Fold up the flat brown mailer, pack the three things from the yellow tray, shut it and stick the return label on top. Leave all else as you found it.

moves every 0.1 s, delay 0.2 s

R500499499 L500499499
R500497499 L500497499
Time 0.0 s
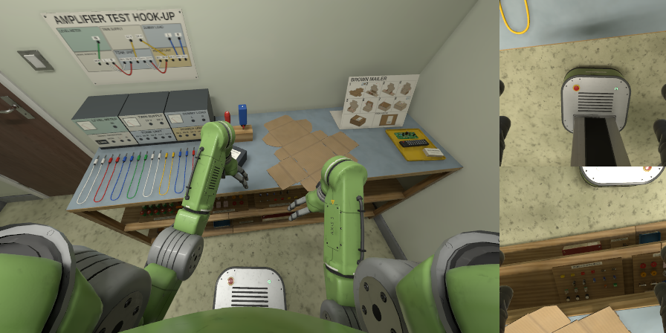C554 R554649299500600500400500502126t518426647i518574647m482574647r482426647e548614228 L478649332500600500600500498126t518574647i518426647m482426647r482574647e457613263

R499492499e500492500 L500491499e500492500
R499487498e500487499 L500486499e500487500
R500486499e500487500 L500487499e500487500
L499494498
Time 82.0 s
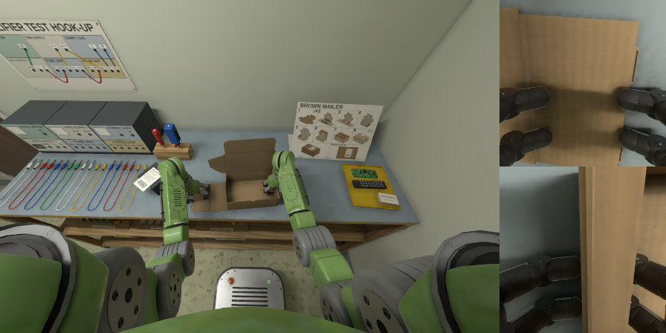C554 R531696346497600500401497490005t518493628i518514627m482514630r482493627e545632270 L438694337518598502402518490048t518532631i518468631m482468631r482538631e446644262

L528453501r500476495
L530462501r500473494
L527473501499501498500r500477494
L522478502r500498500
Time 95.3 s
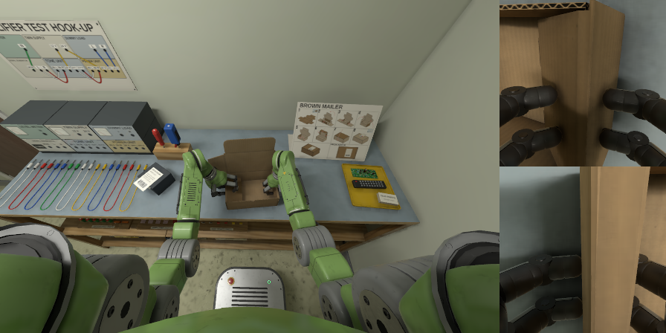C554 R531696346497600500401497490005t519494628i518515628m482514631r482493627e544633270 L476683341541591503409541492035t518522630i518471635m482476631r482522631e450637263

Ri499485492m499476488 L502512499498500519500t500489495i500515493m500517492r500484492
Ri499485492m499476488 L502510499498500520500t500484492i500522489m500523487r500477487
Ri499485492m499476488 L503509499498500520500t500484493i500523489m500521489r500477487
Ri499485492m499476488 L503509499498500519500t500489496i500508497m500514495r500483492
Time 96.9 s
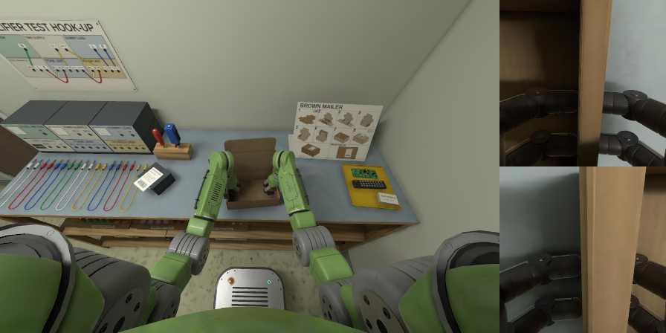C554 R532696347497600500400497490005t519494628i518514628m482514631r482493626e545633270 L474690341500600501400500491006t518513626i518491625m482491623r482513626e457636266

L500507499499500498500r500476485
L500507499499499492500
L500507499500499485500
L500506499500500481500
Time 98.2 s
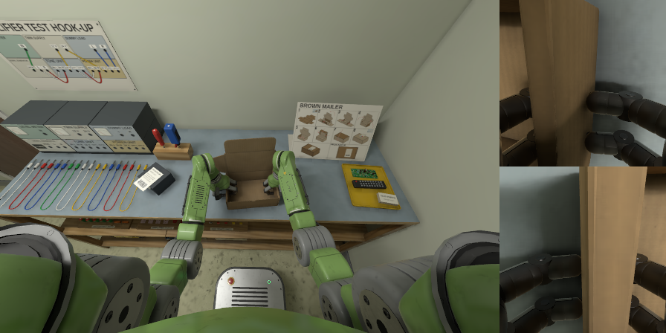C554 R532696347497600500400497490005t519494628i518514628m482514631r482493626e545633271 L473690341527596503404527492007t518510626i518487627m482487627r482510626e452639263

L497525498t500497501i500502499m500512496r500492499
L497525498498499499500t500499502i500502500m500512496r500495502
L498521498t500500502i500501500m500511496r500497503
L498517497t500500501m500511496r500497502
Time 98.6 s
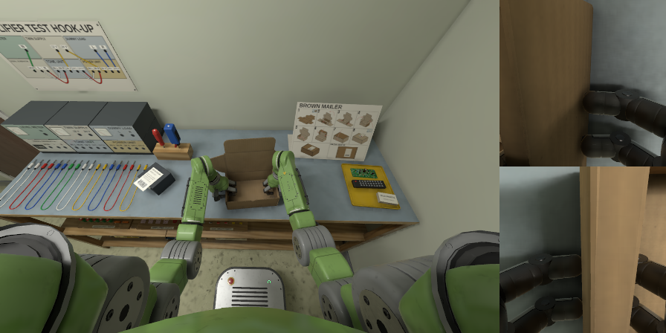C554 R531696347497600500400497491005t519494628i518515628m482514631r482493626e544633271 L472693342528596504405529492008t518507624i518483626m482485628r482507622e451639264

L498518497t500500501i500500501m500510497r500497502
Lt500500501r500497501
Li500499500m500509497r500497501
L497516496
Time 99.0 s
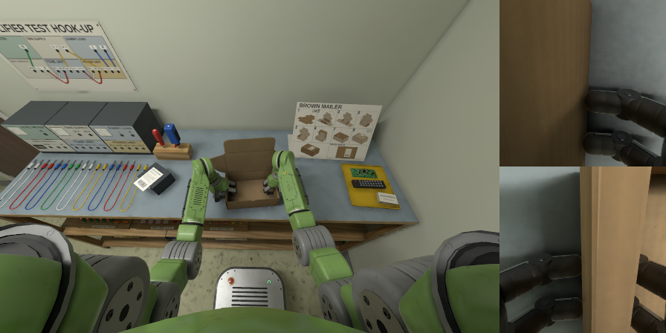C554 R531696347497600500400497491005t519494628i518515628m482514631r482493626e544633271 L472696343528596505405529492010t518509626i518483627m482485628r482508625e451640263

hold
Lm500508497r500497500
R498501499499499501500t500509494i499488494m499481492r500521481 L497514496497500500500m500506498r500498500
R498500500499499507500t500503498i500496498m500493498r500509494 L499507496497500506500m500502499r500499500
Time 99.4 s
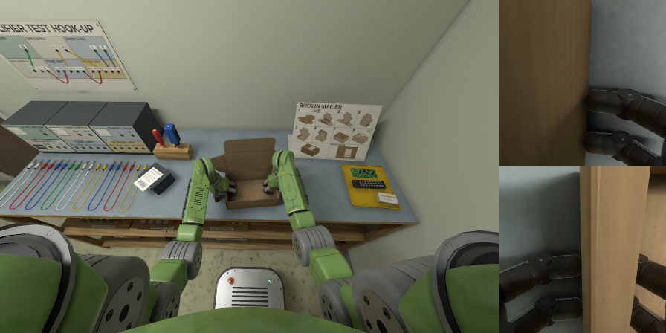C554 R531696347497600500400497491005t519494628i518515628m482514631r482493626e544633271 L472696342528596505404528492011t518509627i518482627m482485628r482508626e451640263

R497497501498500512500t500499500i500500501m500499500r500501500 L502498497496500513500t500501500m500500501r500501500
R496493500499500507500t500498500i500501500m500501500r500499500 L503492498497499514500t500502500i500499500m500499500
R496489500500499498500i500502500m500502500r500498500 L503487500499499511500t500502500i500497500m500498500r500502500
R497483498501499494500t500498499i500503499m500502499r500498499 L502483498499500507500t500502499i500496500m500497499r500501499
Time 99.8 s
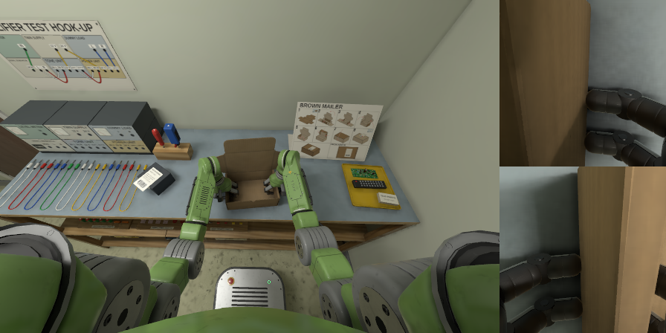C554 R531695346487599498401486491007t519492629i518515629m482514632r482492627e546633270 L473695341516599501402516491012t518510628i518482627m482485629r482510627e453639263

R498476498501500496500t500493501i500506500m500505499r500495500 L501477498t500507500i500493501m500493500r500507500
R499465499t500485502i500512501m500510499r500486501 L500465498500500501500t500513502i500491503m500491502r500512502
R500455499500500499500t499483503i500511502r500483503 L499455499500500501500t500514503i500493503m500493502r500515503
R503449497500500498500t499490502i500506502m500506500r500489503 L495449497t500507502i500497502r500509503
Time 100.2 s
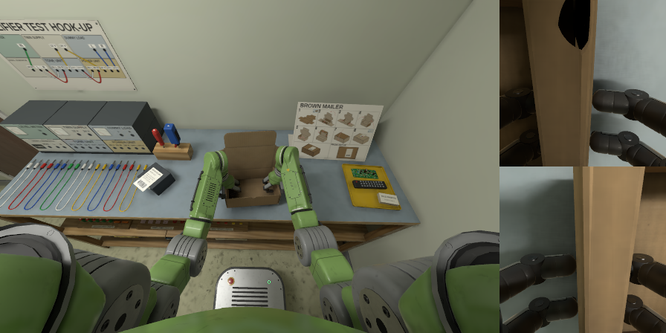C554 R530688346492600499401492491016t519487629i518519628m482517631r482487627e545631270 L474688340508600501401508491023t518516627i518477627m482481628r482515627e455637265

R507449491500500497500t499498500i500501501r500496502 L488449495i500501501r500503502
R513455481500500497500i500498501 L474457491500503500500i500503501
R519463470500500497500t500501499 L462467488500506500500
R523474461500500496500 L453478485501511500500
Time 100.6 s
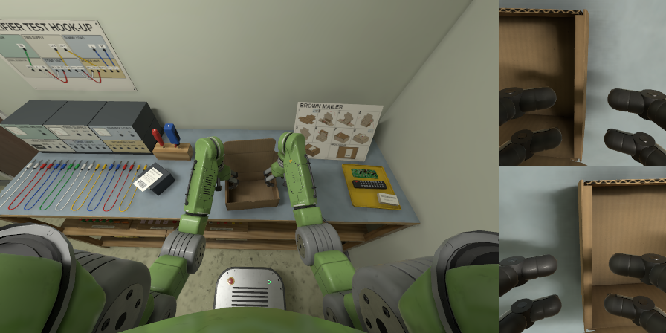C554 R531671344494600500401494491037t518474632i518527630m482525631r482474630e545625269 L471670339507600501401507491037t518526630i518472630m482476630r482526630e455631265

R524483460499500496500i500499500 L449485485502514499500t500500501
R517491473 L446490485503516500500
Re501489490 L446492486503517500500e490481485
Re500490498 L446493487503518500500e494486491
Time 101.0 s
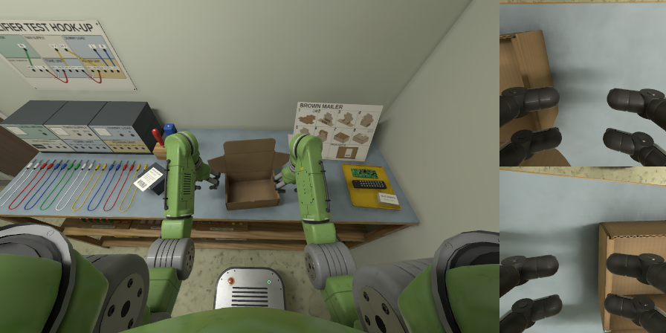C554 R541659329499600501400499491034t518475631i518525631m482525631r482475631e548621257 L451659334509600503401509507034t518525630i518475631m482475630r482525630e450624261

L446492487503517500500
R500500499 L446491486504517501500
L447491485504517501500
L447491484504517501500
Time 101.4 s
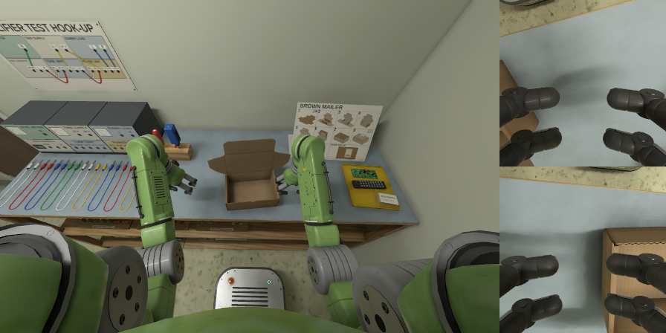C554 R542659329499600500400499491034t518475631i518525631m482525631r482475631e548618255 L432657330511599505405509529034t518525631i518475631m482475630r482525630e446620256

L447491484504517501500e485492504
L447491485504517501500e482495507
L450492487503515501500
L468495491502510501500
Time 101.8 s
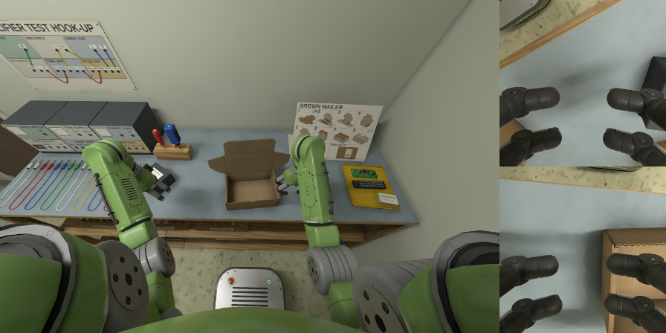C554 R542659328499600500400499491034t518475631i518525631m482525631r482475631e548618255 L408653324513599509416506554034t518525631i518475631m482475630r482525630e441615256

L488498496
hold
hold
hold
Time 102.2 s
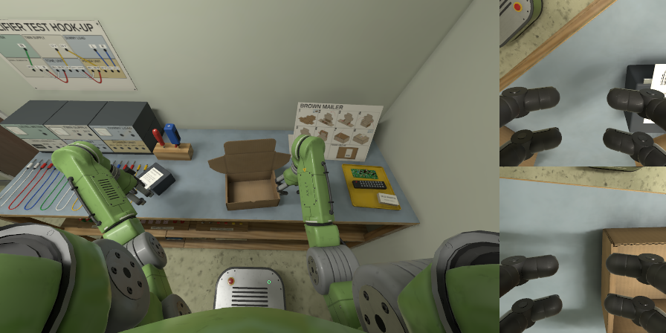C554 R542659328499600500400499491034t518475631i518525631m482525631r482475631e549618255 L397652321514598510423505564034t518525631i518475631m482475630r482525630e436613258

hold
R501499499
R501500498
R502500498
